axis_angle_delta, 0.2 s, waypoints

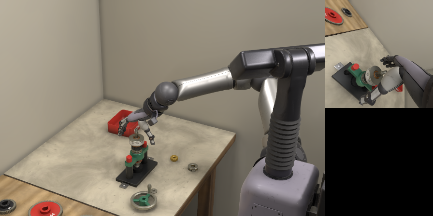R 537 -188 982, 0 0 -100, 100 -1 0, 81, tips 13 -18 99, 18 97 100, 3 97 101, -11 97 98. Base. Camera -145 1009 1848, 39 -79 -48, -89 -45 1

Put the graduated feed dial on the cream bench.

gripper: 8.0; thumb: 0.0 0.9 0.4; index: 0.0 -1.0 0.5; middle: 0.0 -0.9 0.5; ring: 0.0 -1.2 0.4
base: 0.0 0.0 0.0
